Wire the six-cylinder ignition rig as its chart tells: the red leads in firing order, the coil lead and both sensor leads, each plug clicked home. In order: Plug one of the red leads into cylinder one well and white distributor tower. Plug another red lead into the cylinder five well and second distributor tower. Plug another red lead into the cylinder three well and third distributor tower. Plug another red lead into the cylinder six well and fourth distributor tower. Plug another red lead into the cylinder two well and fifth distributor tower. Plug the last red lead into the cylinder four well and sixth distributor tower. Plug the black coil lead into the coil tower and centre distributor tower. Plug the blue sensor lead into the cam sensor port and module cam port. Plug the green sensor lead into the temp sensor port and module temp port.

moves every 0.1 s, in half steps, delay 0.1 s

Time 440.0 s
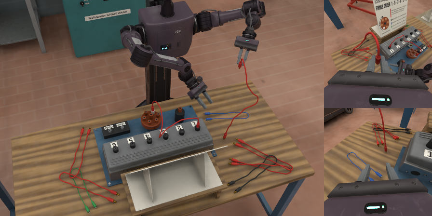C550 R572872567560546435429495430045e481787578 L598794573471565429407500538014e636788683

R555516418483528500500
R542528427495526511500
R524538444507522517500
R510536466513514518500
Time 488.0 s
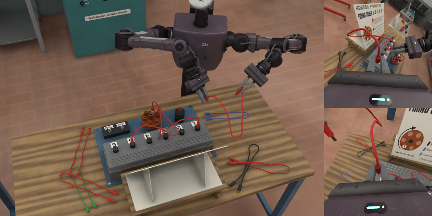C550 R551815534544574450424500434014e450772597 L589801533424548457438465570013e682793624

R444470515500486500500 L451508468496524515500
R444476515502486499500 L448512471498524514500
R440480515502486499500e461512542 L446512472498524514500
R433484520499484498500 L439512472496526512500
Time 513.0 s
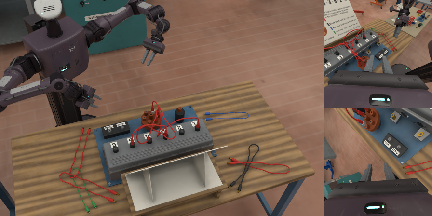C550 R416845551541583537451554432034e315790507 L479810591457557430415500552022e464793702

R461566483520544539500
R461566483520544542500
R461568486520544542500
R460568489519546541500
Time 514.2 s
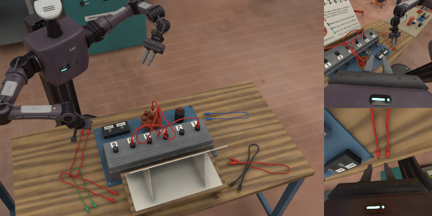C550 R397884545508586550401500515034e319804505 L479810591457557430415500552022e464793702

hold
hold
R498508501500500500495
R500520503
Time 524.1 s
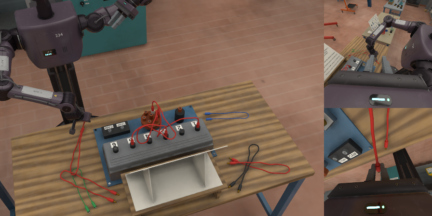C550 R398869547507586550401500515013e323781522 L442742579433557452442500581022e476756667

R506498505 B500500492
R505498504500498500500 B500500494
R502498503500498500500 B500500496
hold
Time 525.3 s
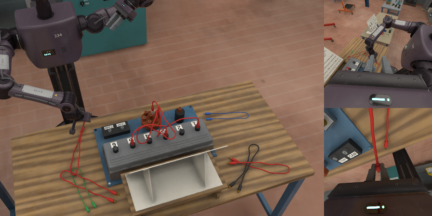C550 R398868546508586550401501513013e323780523 L440742576432557453443500582026e477755665

R483448475493488483500 L472510473502500496500e498490497
R478428464491482477500 L464526462504500495500
R473408455489476471500 L457554452504500495500
R470394450486474466500 L457578449504500495500
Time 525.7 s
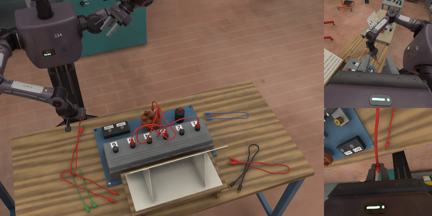C550 R394853539517588545402519499013e311771521 L433748568434561455444500583045e478755662

R469390446483472465500 L462598453504498495500
R471390447481470467500 L467612460502498496500
R471390447479468466500e437444518 L470618467499500496500
R471388447478468464500e436446523 L473620472502500496500
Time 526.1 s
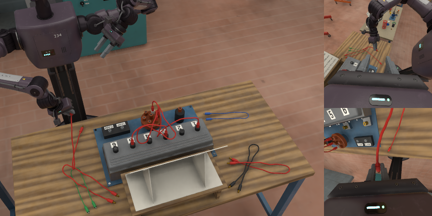C550 R387829526531587538413542473013e294758524 L426772558437564456443500582045e482766656

R469390449478468464500 L476620476502500496500
R469390449475468464500 L478620479502500496500
R471392447472470466500 L479618480e504538488
R472398449473472468500 L481614484500500497500e502512499
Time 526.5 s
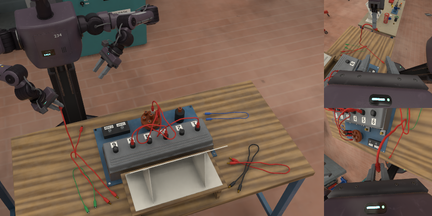C550 R380802513547583529440555442013e281749530 L421802552438566458444499583045e484778652

R473406455472472471500 L486606488502498496500e503510493
R476412458473474472500 L488596489e503534481
R477412460472476473500 L489596488500500497500e500558476
R475402454467474470500 L488610489500500497500e496570473
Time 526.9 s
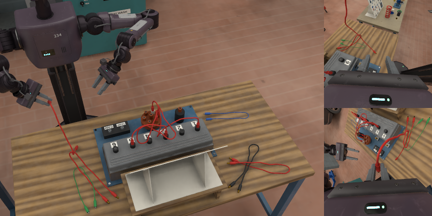C550 R376785504558578524462552424013e275744535 L419821548439567458443499582045e485784649

R473392448462470466500 L485618486500500497500e492576474
R471388447457468467500 L485622486502498496500
R469386449455470468500 L485620486
R471394455455470470500 L488608489500500497500
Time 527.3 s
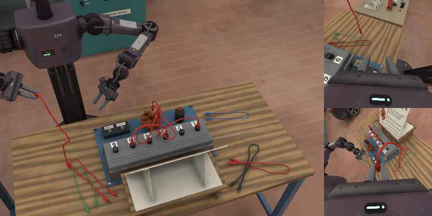C550 R370760492572568516493530405013e272738541 L416848545440569459443499582045e482800644

R473408465457472474500 L491588491
R481434487465478481500 L495562496
R485468510473486492500 L496538498
R489506540483492504500 L498518501
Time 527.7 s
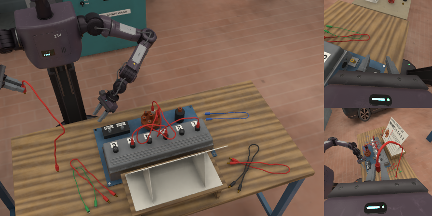C550 R365746488578561511512503401013e270734544 L414864543440569459443500582045e479808642

R494534561492496513500
R498548570495498518500
R498552574497498519500
R498554574498500518500e476506514 L500498500
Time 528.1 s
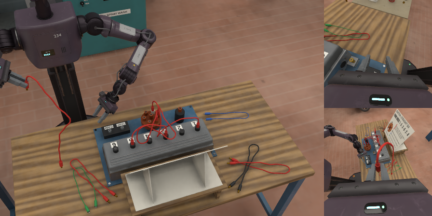C550 R365757504569572509514500401013e264736548 L414864543441569459443500582045e479808642

R497556573498500518500
R497554566497500517500
R497554556499500516500
R497552541500500510500
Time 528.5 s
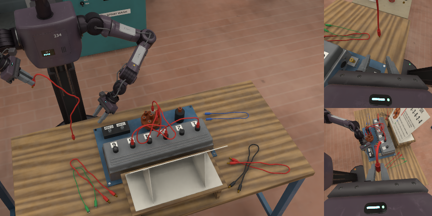C550 R364769518559580508513500401013e259738550 L414864543441569459443500582045e479808642

R498552526499500506500
R498552511
R498552504
R497552502
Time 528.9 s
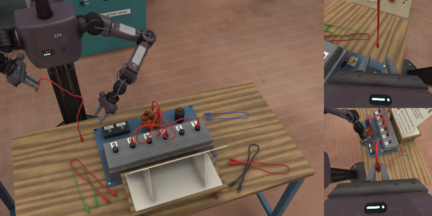C550 R364780519558581508513500401013e257743549 L414864543441569459443500582045e479808642

R498550504
R500544503500500500500e496510498 L500498503
R500538503
R500526503
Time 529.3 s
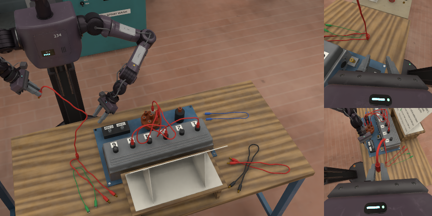C550 R364790519558581508513500401013e255746548 L414864543441569459443500582045e479808642

R498516504
R498506501
R498500501
hold
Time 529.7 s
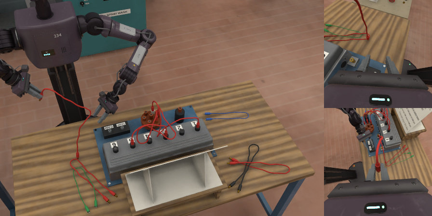C550 R364793519558581508513500401013e255747548 L414864543441569459443500582045e479808642

hold
hold
hold
L500498500
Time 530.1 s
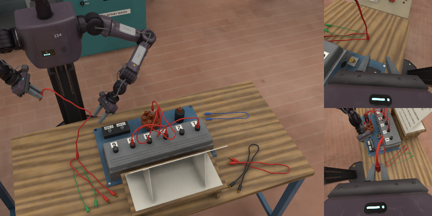C550 R364792520558581508513500401013e255747548 L414864543441569459443500582045e479808642

L502498499
hold
hold
L500500503
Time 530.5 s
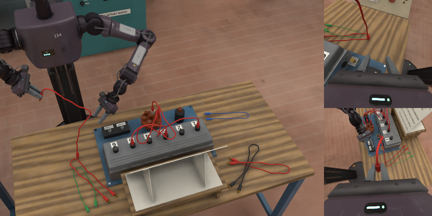C550 R364792519558581508513500401013e255747548 L415864542440569459443500582045e479808642

hold
hold
hold
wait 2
L496484498499498498500
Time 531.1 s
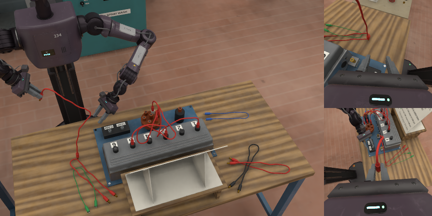C550 R364792520558581508513500401013e255747548 L415864543441569459443500582045e479808642

L493464493498498497500
L484440484494496495500
L476424473493494493500
L467414457488490489500
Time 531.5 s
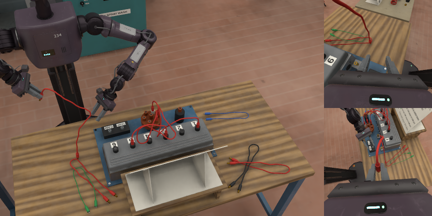C550 R364792520558581508513500401013e255747548 L411850537446570453440507580045e479808638

L459420445487486485500
L453454440487484482500
L450496440485484479500
L452544448488486479500
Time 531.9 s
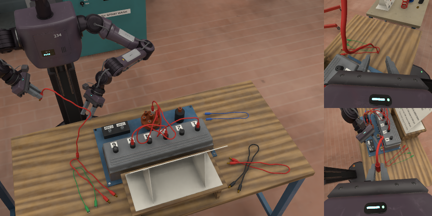C550 R364793519558581508513500401013e255747548 L402843525460571442434522572045e474815621

L457582459491486480500
L465610471493488480500
L475620481496492483500
L483614490496494488500
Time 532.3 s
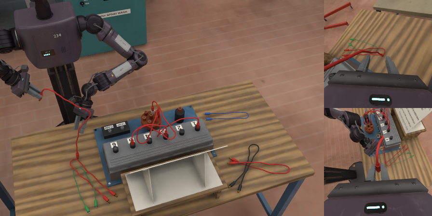C550 R364792519558581508513500401013e255747548 L393867517476573436432535565045e465826617

L489600495498494490500
L493574497
L497548500498498497500
L500524503
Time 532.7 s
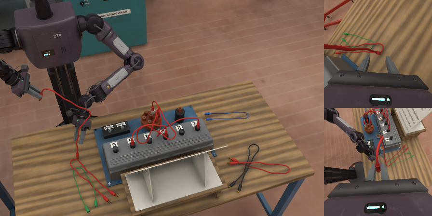C550 R364792519558581508513500401013e255747548 L391880516481573434433539563045e462830618

L501508504
hold
hold
hold
hold
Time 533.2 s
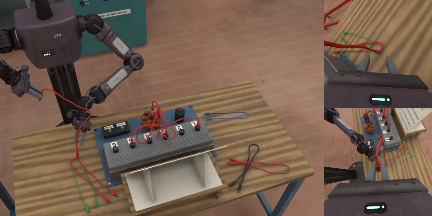C550 R364792519558581508513500401013e255747548 L391882516481573434432539563045e462830618

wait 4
L504500502503496505500
L506502501506492513500
L506502501509486523500
L508502501511480534500
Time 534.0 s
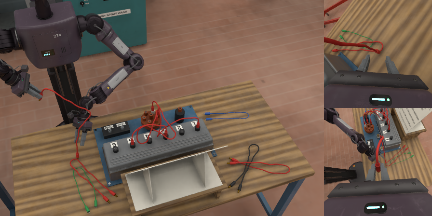C550 R364793519558581508513500401013e255747548 L392882516478573436425530560045e461831619

L511502502514474541500e488514521
L513502498516470547500
L513500498517470549500
L514496495517470549500
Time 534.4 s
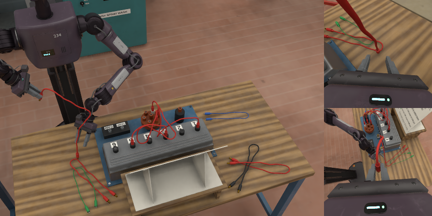C550 R364792519558581508513500401013e255747548 L395883515468572438411499545045e459833624

L514496495517472545500
L511496495514478537500
L508496497508484526500
L504496499504490517500
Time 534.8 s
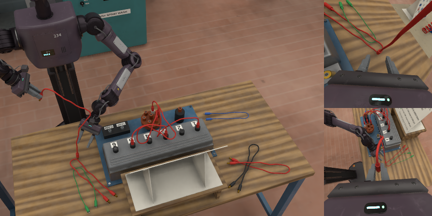C550 R364793519558581508513500401013e255747548 L397882514458567439410466526045e458835626

L503498500503494508500
hold
L501498502500500500500
hold
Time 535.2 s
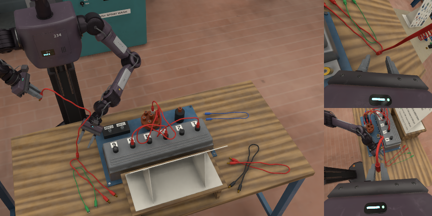C550 R364792519558581508513500401013e255747548 L398882513456566439411461522045e457835627

hold
L498486504493500497500
L495476506487500495500
L491470511479500490500
L489472515472498488500
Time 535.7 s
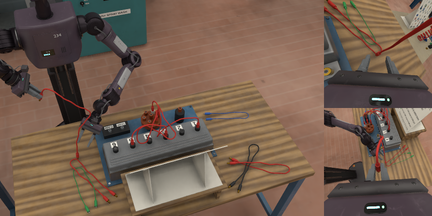C550 R364793519558581508513500401013e255747548 L397879514458563435410465524045e458834630

L488486518470496485500
L489504520469494480500
L490522517472492481500
L492534513479492483500
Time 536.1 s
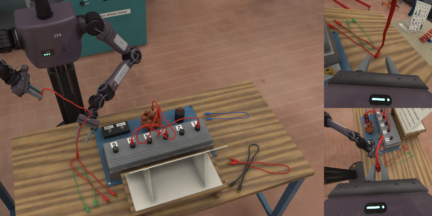C550 R364792520558581508513500401013e255747548 L395877518468551421405483527045e456836640

L495534511486494488500e471518515
L497526507493496493500
L499514506495498496500
hold
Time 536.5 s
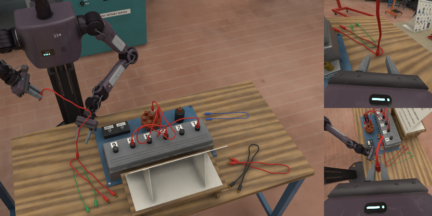C550 R364793519558581508513500401013e255747548 L394884519475546415403494525045e452838642

hold
hold
L497504492501500502500
L493508483502502503500
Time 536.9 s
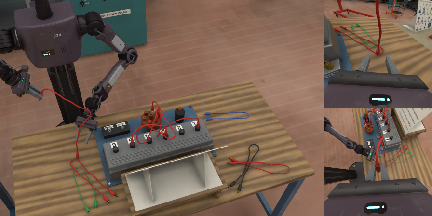C550 R364792520558581508513500401013e255747548 L393885519475546415403493525045e451839642

L492514471505502504500
L491520462506502505500
L490520461505504504500
L490518465504504502500
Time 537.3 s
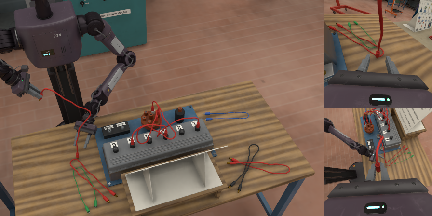C550 R364793519558581508513500401013e255747548 L391888512472548417404490526045e448841634

L491516472
L491514477501500502500
L493508483
L496506491
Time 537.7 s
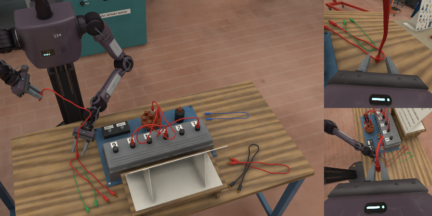C550 R364792519558581508513500401013e255747548 L389892505471549418404488527045e445843628

hold
hold
L501498502500500500460
L501498502500500500460
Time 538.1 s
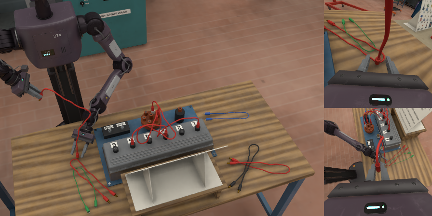C550 R364792519558581508513500401013e255747548 L389893504471549418404488527045e445843628

L501498502500500500460
L501498502500500500460
L501498502500500500472
hold
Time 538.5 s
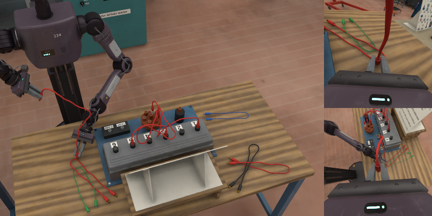C550 R364792519558581508513500401013e255747548 L389892504471549418404488527014e445843627

hold
hold
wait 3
L500490503
L501478502
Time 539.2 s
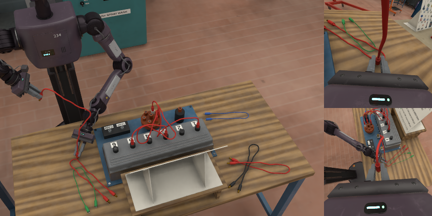C550 R364793519558581508513500401013e255747548 L389891504471549418404488527013e445843628

L504460502
L508442501
L516424501e519490503
L526412499500498500500e524488503
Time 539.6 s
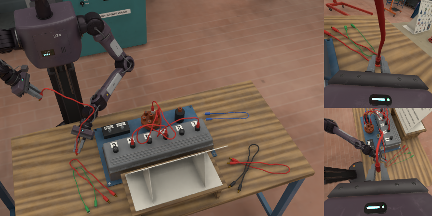C550 R364793519558581508513500401013e255747548 L391880504471549418404488527013e449841629

L539402497503496500500e532480497
L551396496e538474491
L558396496502498499500e537472486
L564396497504496499500e537472479
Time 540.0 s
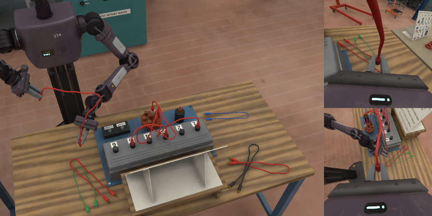C550 R364792519558581508513500401013e255747548 L401858503473551418404488524013e457836628

L567396497504494499500e534470472
R501500502 L569400498504494499500e532468465
R512506499500498497500 L573402500506492498500e531464461
R525514494 L577404502506492498500
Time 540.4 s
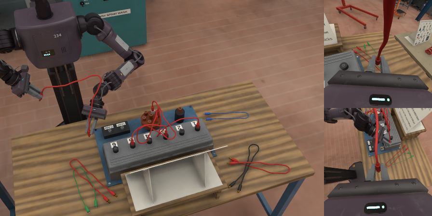C550 R366794519559580509514500401013e256747548 L419833502479554419402488518013e464828622

R544526489501498494500 L582406502505490497500
R565540484501496494500 L586410504505488497500
R580550478501494494500 L589416509506486498500
R589558474499494496500 L594420512508486497500e554412489
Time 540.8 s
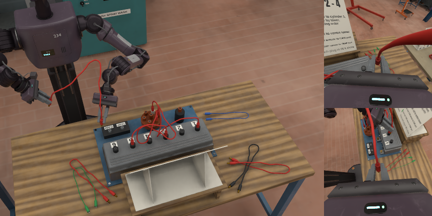C550 R378802515561579511517501402013e266747539 L435816503486557419401490510014e472817615

R594562473500496497500 L597426517507482495500e564390514
R595562475500496500500 L606434523505478494500e553394531
R592562475498494501500 L608446529503476493500e535416536
R591562473499494498500 L612458534503472493500e524438542
